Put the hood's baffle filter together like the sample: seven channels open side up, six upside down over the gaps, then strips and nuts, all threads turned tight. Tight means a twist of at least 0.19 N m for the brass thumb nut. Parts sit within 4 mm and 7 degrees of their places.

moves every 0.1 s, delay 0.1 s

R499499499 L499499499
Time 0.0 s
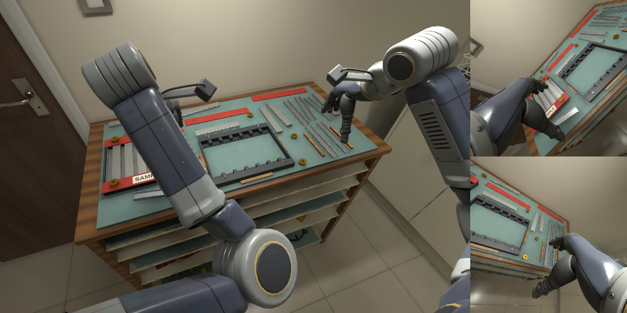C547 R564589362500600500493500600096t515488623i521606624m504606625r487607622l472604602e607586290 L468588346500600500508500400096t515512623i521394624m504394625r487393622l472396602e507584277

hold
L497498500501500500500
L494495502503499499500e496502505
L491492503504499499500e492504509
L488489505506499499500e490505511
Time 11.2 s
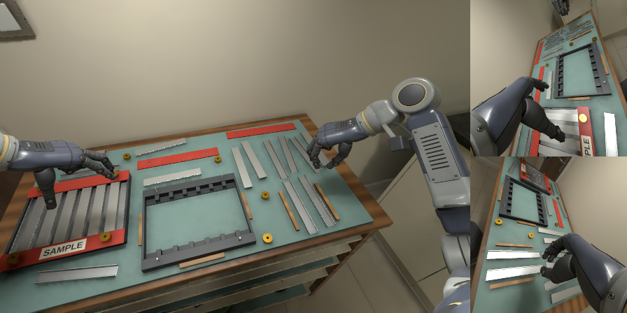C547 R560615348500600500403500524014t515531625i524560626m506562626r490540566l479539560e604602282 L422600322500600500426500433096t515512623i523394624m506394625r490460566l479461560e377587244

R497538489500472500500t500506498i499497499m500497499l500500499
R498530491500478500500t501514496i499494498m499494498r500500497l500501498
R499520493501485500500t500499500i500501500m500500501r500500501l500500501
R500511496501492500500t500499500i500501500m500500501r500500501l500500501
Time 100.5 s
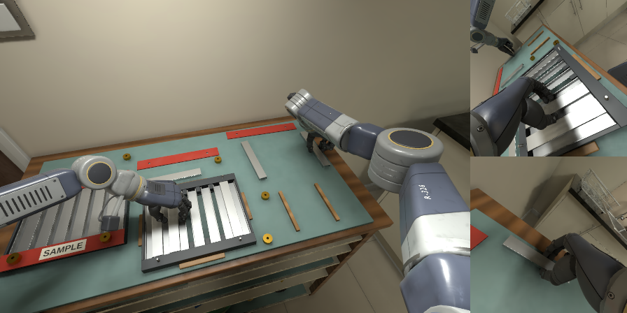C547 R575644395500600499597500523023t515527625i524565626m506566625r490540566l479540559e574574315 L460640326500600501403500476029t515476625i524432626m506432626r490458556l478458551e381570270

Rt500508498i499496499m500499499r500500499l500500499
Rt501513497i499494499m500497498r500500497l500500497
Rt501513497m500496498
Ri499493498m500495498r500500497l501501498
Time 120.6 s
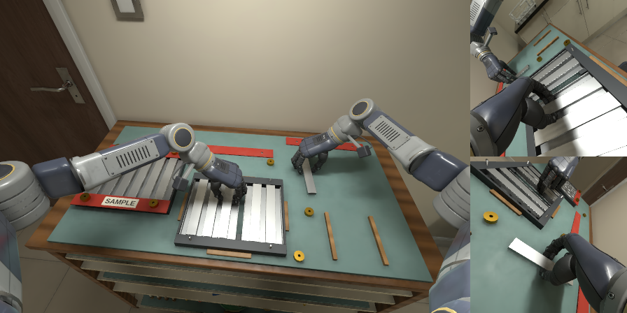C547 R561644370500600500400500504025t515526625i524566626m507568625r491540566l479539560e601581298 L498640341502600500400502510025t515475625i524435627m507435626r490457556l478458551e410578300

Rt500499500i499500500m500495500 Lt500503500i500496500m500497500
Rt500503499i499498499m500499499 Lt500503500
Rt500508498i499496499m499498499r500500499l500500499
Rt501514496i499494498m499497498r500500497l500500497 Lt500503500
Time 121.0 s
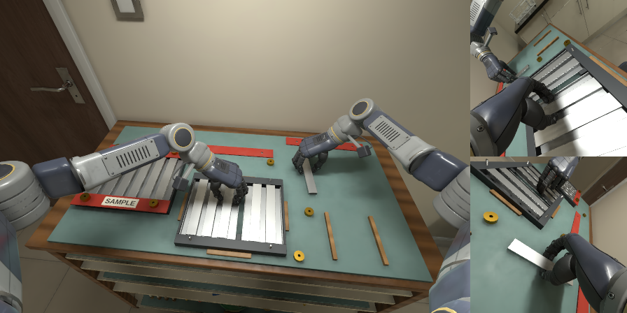C547 R561643370500600500400500504023t515526625i524564626m507565625r491540566l479539560e601581298 L498640341502600500400502510030t515477625i524431627m507432626r490457556l478458551e410578300

Rt501514496i499493498m500495498l501500497 Lt500504500
R499499498t501513497m500495498r500500497
Rt501512497r499500497l501501498
Rl500500498 L500497499t501504500
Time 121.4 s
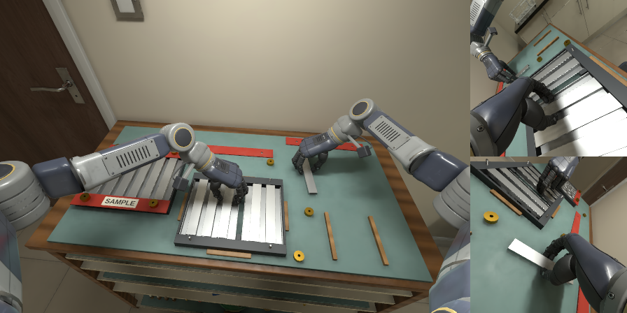C547 R561644370500600500400500504021t515528624i524564626m506565625r491540562l479539556e601581298 L498640341502600500400502510031t515477625i524431627m507432626r490457556l478458551e410578300

Rr500500497l500500498 L499492499t501505500
Rl500500498 L499484500500499499500e499490502
Rr500501497l500501498 L500475503500497499500t500497500i500499500r500502504l500502503e498484502
R499496499 L501472509500491500500t499494500i500500499r500501503l500501503
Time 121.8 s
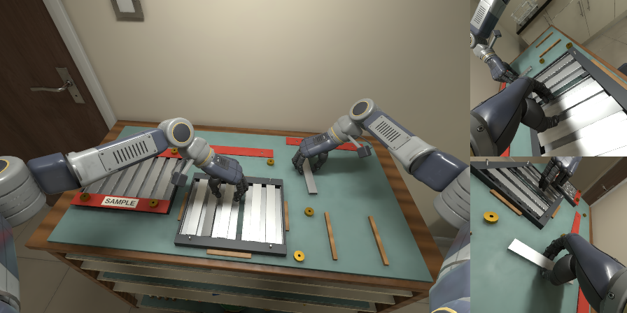C547 R561643370500600500400500504021t515528624i524564626m506565625r490540559l479540554e601581298 L498635342502600500400502508035t516482625i524431627m507432626r490457556l478458551e410576301

R499492499l500501498 L502475517500484501500r500502507l501502505
R498484498 L502483527500477501500t500497500r500500504l501500503
R497475496r500501499l500501499 L503492535500470500500r500500504l500500503e509483507
R491473493 L503498540500466500500t500499500r500500502l500500502e515480510
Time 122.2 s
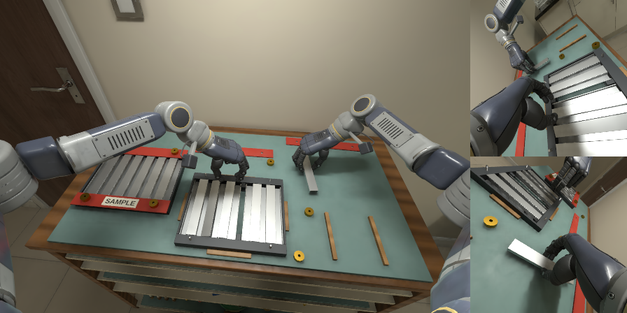C547 R560639370500600500400500504021t515528624i524564626m506565625r490541557l478541552e602580298 L499626351501600500402501480029t515476625i524431626m507432626r490459562l478460556e410568302

R482477487500501500500 L503499543501464501500i500501500r500500502e519477510
R473485480r499501499 L504499544501463501500l500500501e528477513
R464493474500501500500e508498492 L504500544501463501500r500501501l500500501e534478513
R458498470500502500500e506500494 L504500543500463501500r500501501e541482513
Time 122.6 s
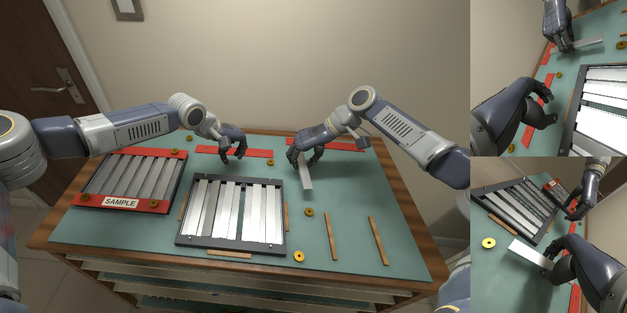C547 R551631364500600500400500505021t515528624i524564626m506565625r490542556l478542551e606576295 L501626371500600500426500432028t515475625i524432626m507431626r490459565l478460558e418558306

R456499469e503501496 L504499543500463500500r500501501e547489512
R455499468500501501500e501500499 L503499540501466500500
R455500468500501501500e498498503 L503499534501471501500l501501501
R455499468500502500500 L502500526501477501500
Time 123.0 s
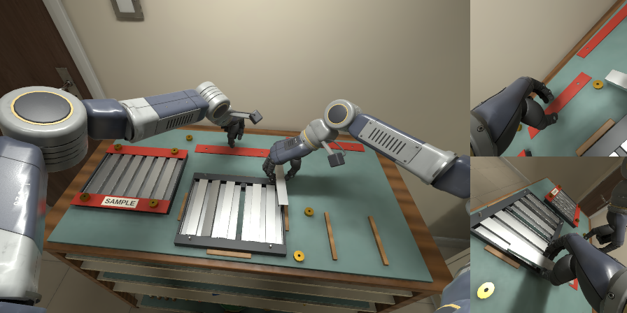C547 R532631350500600500400500508021t515528624i524564626m506565625r489542556l478542551e608576293 L503625389501600500470500405028t515475625i524432626m507431626r490460566l478460559e436553311

R455499468 L501501516501485501500
R458499470500501500500 L499500507500492501500
R462499474500501501500e489495512
R471501480 L499500499
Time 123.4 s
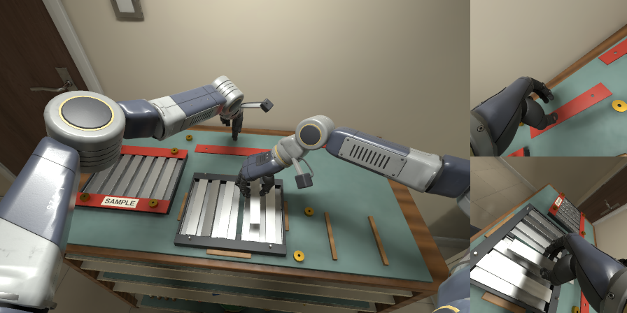C547 R513631338500600500400500509021t515528624i524564626m506565625r489542556l478542551e605574296 L504625396500600500489500401028t515475625i524432626m507431626r490460566l479461559e448555312

R481506486500501500500 L500500498501500500500
R489510491
R496511496 L499499499
R499508498
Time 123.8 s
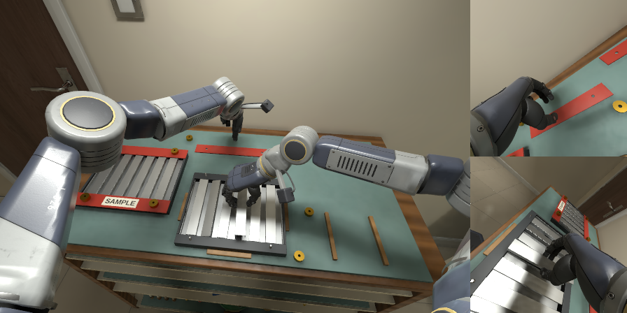C547 R506634333500600500401500511021t515528624i524564626m506565625r489542556l478542551e602574300 L504626396500600500489500401028t515475625i524432626m507431626r490460566l479461559e449555312

R500503499
hold
hold
R500503501500502501500
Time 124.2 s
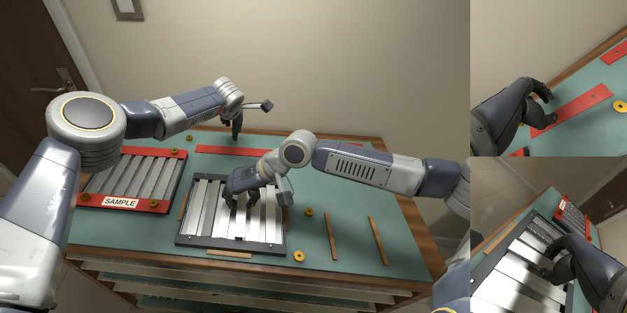C547 R506636333500600500401500511021t515528624i524564626m506565625r489542556l478542551e602575299 L504626396500600500489500401028t515475625i524432626m507431626r490460566l479461559e449555312

R500507503500504502500
R500507502500503502500
R500505500
R499505498
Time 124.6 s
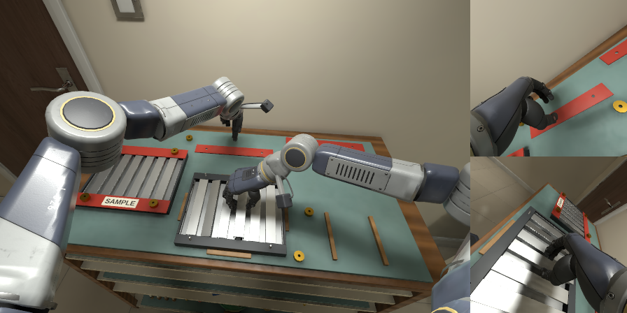C547 R506638334497600500401498514021t515528624i524564626m506565625r489542556l478542551e602578298 L504626396500600500489500401028t515475625i524432626m507431626r490460566l479461559e449555312

R499505498
hold
hold
hold
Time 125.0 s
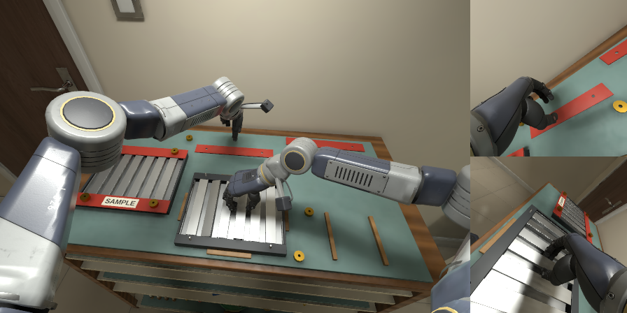C547 R506640334497600500401498514021t515528624i524564626m506565625r489542556l478542551e602579298 L504626396500600500489500401028t515475625i524432626m507431626r490460566l479461559e449555312

Rt500506499i500496499m500497499
Rt500501500i500499500m500499500
Rt500499500i500502500m500502500
Rt500498500i500503500m500503500
hold
